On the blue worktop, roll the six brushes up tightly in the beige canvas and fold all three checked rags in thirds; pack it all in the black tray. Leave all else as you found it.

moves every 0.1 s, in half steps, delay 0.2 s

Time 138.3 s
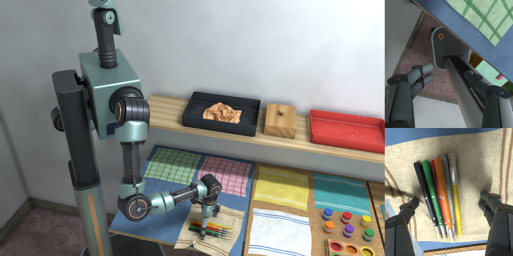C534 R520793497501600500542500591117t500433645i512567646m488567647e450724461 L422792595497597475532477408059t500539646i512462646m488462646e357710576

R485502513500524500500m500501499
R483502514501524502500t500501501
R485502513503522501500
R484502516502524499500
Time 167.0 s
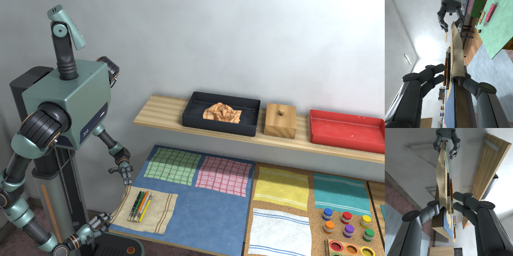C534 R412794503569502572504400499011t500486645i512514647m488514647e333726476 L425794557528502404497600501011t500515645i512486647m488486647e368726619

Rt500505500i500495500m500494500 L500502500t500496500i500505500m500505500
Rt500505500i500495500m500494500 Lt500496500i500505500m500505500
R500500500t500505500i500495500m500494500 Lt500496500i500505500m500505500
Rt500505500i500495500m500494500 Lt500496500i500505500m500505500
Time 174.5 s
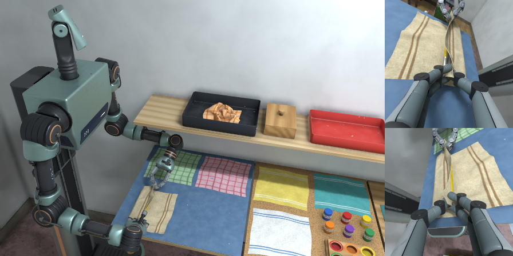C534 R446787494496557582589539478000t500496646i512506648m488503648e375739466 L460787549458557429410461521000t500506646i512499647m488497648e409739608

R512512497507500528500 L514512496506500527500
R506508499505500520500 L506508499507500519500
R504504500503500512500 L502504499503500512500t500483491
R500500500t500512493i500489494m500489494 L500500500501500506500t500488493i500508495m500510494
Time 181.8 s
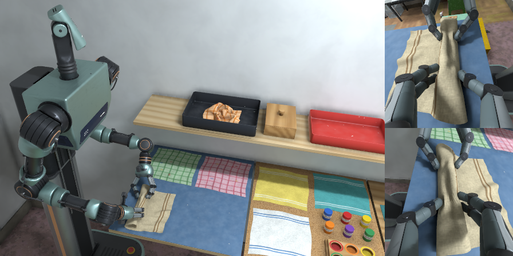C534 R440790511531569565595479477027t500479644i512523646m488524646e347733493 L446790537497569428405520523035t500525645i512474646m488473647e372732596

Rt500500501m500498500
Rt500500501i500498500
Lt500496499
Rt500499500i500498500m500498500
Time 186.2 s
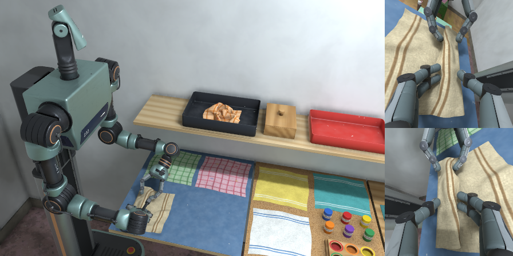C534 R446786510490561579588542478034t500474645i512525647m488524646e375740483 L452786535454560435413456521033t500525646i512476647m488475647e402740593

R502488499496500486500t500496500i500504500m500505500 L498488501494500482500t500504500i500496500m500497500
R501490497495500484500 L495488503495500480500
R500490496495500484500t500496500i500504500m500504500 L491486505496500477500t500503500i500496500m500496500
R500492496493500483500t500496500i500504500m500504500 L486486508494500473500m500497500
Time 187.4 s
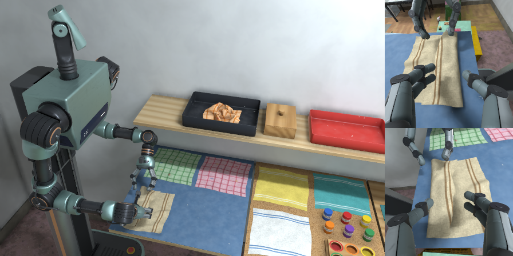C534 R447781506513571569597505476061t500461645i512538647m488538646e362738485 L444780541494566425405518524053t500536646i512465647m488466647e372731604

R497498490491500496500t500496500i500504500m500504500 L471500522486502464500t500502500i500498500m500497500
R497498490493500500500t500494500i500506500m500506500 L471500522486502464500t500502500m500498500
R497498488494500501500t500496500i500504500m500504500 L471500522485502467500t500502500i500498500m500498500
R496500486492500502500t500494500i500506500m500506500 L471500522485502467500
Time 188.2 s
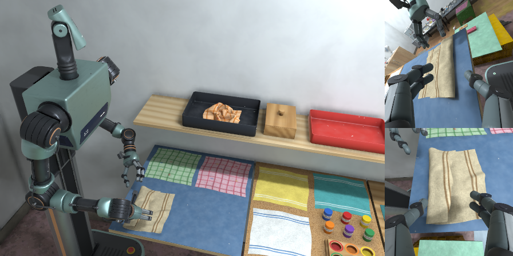C534 R446781500515579560597500476083t500449645i512549647m488549646e360738485 L433780550521545413428567518059t500539646i512462647m488462647e355715622

R495498484490500503500t500497500i500503500m500502500 L470508520489504465500
R494498482489500504500t500494500i500506500m500506500 L472510516492502466500
R496498481488500503500t500498500i500502500m500503500 L476512514492502466500
R496500481488500503500t500494500i500506500m500507500 L478514510490502467500
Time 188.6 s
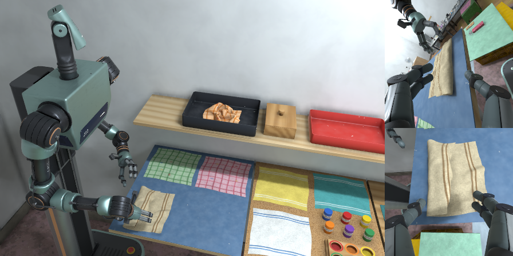C534 R445781497513584553597500476092t500445646i512554647m488554647e361738485 L426782554530532410448584513061t500539646i512462647m488462646e352711625

R496500481486500504500t500498500i500502500m500502500 L482516508491502468500
R496498481486500504500t500493500i500507500m500507500 L485518506493502472500
R495498480486500504500t500497500i500502500m500502500 L488522507493502472500
R495500480486500504500t500493500i500507500m500507500 L490524506493502472500
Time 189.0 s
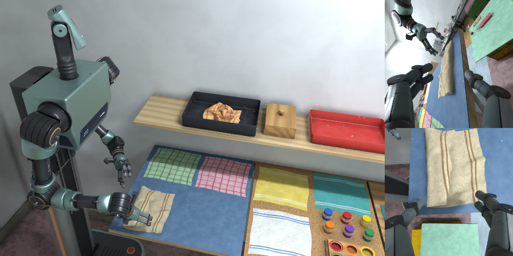C534 R444781492511589544597500476102t500440646i512559647m488559647e361738486 L422785556534518408469595507061t500539646i512462647m488462646e353713623

R496500481488500503500 L490524503494502473500
R497500488492500502500 L496514500
L500504500500500496500
hold
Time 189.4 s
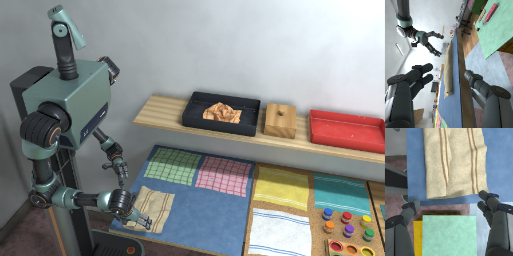C534 R443781488509593537597500476115t500433646i512565647m488566647e362738487 L421789557536508407486599503061t500539646i512462647m488462646e357718620

hold
hold
B500501506
R500498500 B499501516
B499502528
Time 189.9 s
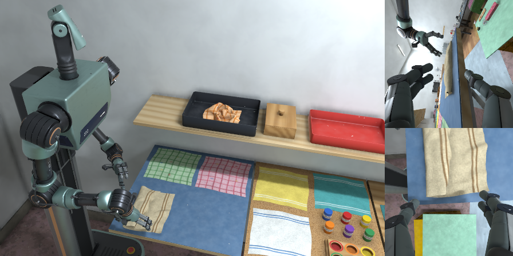C534 R443781488509593536597500476116t500433646i512566647m488566647e362738488 L421789557536508407486599503061t500539646i512462647m488462646e357718620

L498500501 B499504539
B499505549
B498505557
B498506565
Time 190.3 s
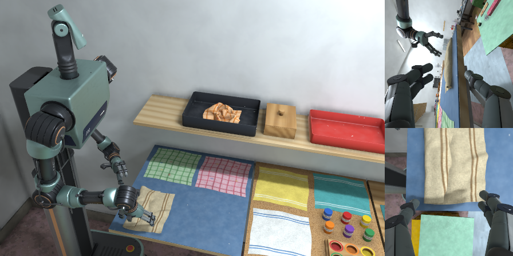C534 R447781496506593537599500485116t500433646i512566647m488566647e368738488 L419790562545508411486599502061t500539646i512462647m488462646e348718619

B498506571
B497507576
B497507579
B497507577
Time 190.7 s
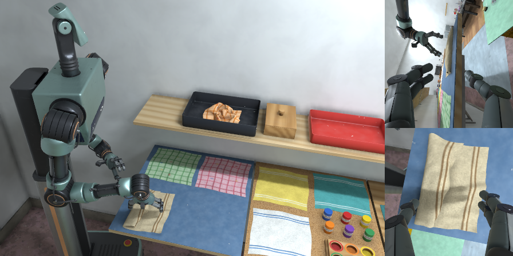C534 R455781515498593537600500506116t500433646i512566647m488566647e379738491 L413790574562508422486599499061t500539646i512462647m488462646e332718614

B497507577
B498506573
B498506570
B498505564
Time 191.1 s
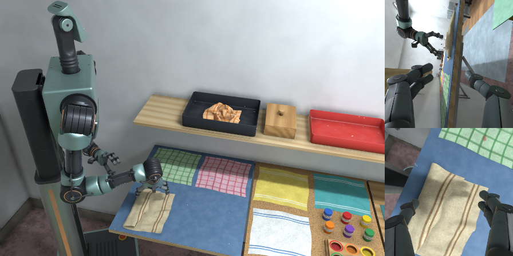C534 R458781537489593536596500529116t500433646i512566647m488566647e390738496 L404790585578508438486599496061t500539646i512462647m488462646e316718606

B498505556
B499504546
B499504537
B499502525
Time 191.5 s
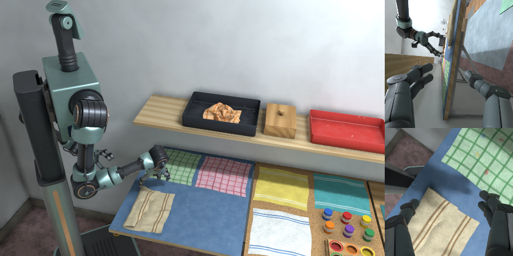C534 R457781555483593533589500546116t500433646i512566647m488566647e398738502 L395790592588508454487599493061t500539646i512462647m488462646e305718597

B499501515
hold
hold
hold
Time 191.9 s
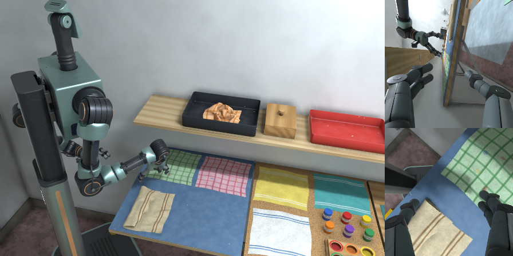C534 R456781562481593532586500552116t500433646i512566647m488566647e399738504 L392790594591508460488599492061t500539646i512462647m488462646e303718594

hold
hold
R500500496498508501500t500498500i500502500m500502500
R501500490497516502500
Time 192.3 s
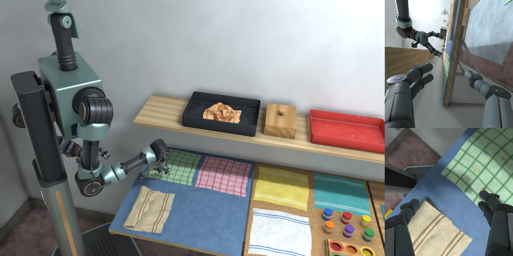C534 R456781561481593532586500552116t500433646i512566647m488566647e399738504 L392790594591508460488599492061t500539646i512462647m488462646e303718594

R503500485497522502500
R503500482495526503500
R502500480493532504500
R501500478495532503500
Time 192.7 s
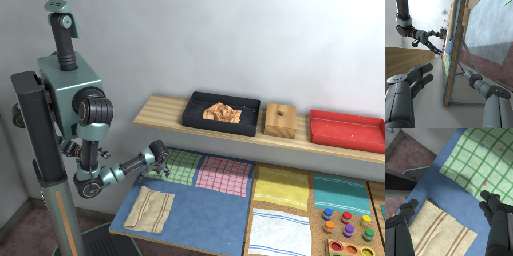C534 R457781558484593532593503537120t500431646i512568647m488568647e399737500 L392790594591508460488599492061t500539646i512462647m488462646e303718594

R501500478495532503500
R504500479493534504500
R504500479493534504500
R502500480493532504500
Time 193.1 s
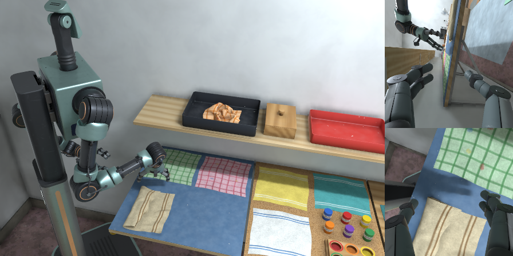C534 R457781554489595531599507513120t500431646i512568647m488568647e397736494 L392790594591508460488599492061t500539646i512462647m488462646e303718594

R501500478493532504500
R504500479495534503500
R504500479495534503500
R502500480493532504500
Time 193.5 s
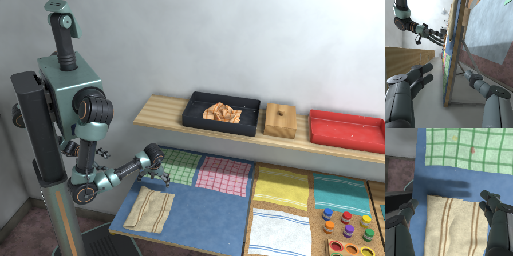C534 R458782549494596529599510487120t500431646i512568647m488568647e396735489 L392790594591508460488599492061t500539646i512462647m488462646e303718594

R502500480493532504500
R502500480493534504500
R504502479493534504500
R504502479493532504500
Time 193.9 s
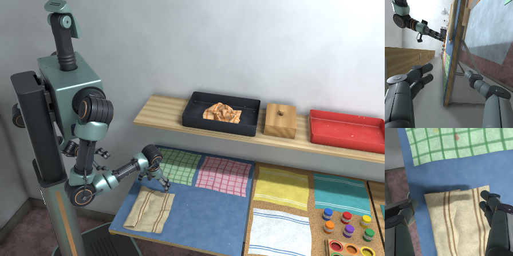C534 R459782545498597525592511463120t500431646i512568647m488568647e395733486 L392790594591508460488599492061t500539646i512462647m488462646e303718594

R502500480495532503500
R502500480495532503500
R502500480493532504500
R504500479493534504500
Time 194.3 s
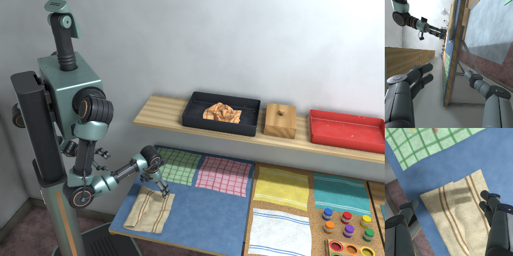C534 R459782540501598521580511441120t500431646i512568647m488568647e395732482 L392790594591508460488599492061t500539646i512462647m488462646e303718594

R504500479493534504500
R504500479493532504500
R502500480493532504500
R502500480493532504500
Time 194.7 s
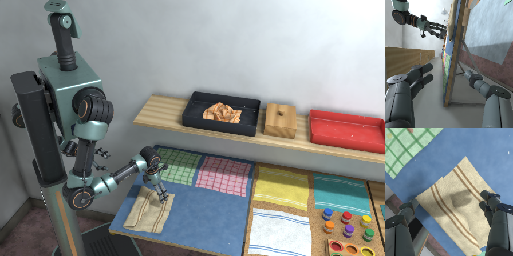C534 R460782536503599515562510422120t500431646i512568647m488568647e396731479 L392790594591508460488599492061t500539646i512462647m488462646e303718594

R505500481493532504500
R505500481493534504500
R504502479493534504500
R504502479495532503500
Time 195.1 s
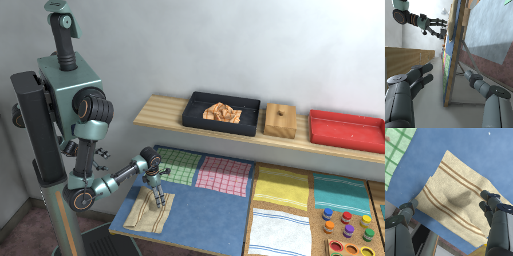C534 R461782531503600509540507409120t500431646i512568647m488568647e398731476 L392790594591508460488599492061t500539646i512462647m488462646e303718594

R502500480495532503500
R502500480493534504500
R502502480493534504500
R502504480493534504500
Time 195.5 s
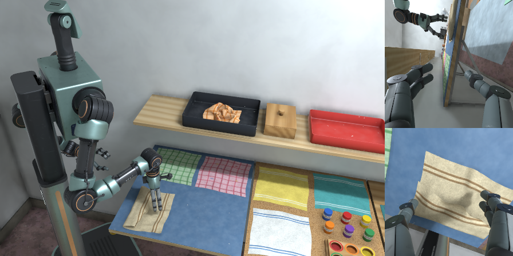C534 R462783527502600504516504401120t500431646i512568647m488568647e400729473 L392790594591508460488599492061t500539646i512462647m488462646e303718594

R496508481495532503500
R494512485497530502500
R490516487498528501500
R489518488500524500500
